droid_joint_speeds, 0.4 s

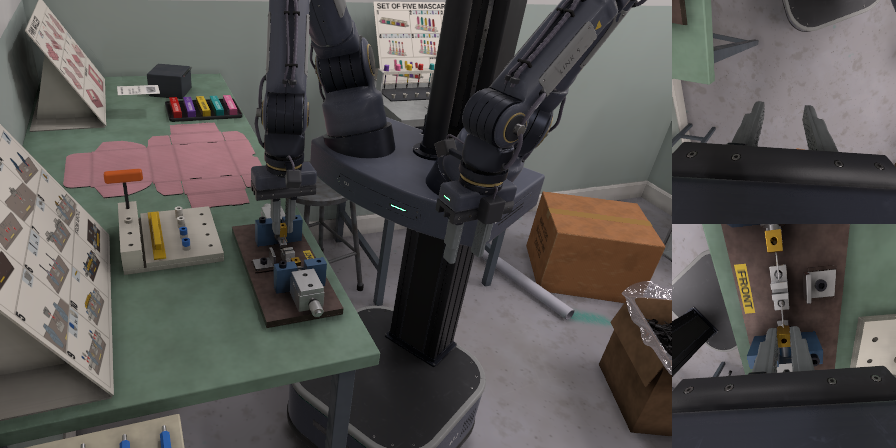R joints -30 44 -9 115 -24 32 -17, 384 -60 70, 0 0 -100, 87 -49 0, 13. L joints 28 8 20 131 -34 43 -96, 307 274 146, 0 0 -100, -92 40 0, 44. Torso joints 538. Base. Camera 1020 579 633, -67 -53 -52, -66 75 7

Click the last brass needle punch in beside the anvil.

[-0.02, 0.04, -0.02, 0.00, -0.02, -0.03, 0.01, 1.00, 0.00, 0.00, 0.00, 0.00, 0.00, 0.00, 0.00, 0.60, 0.000, 0.000, 0.000, 0.000]
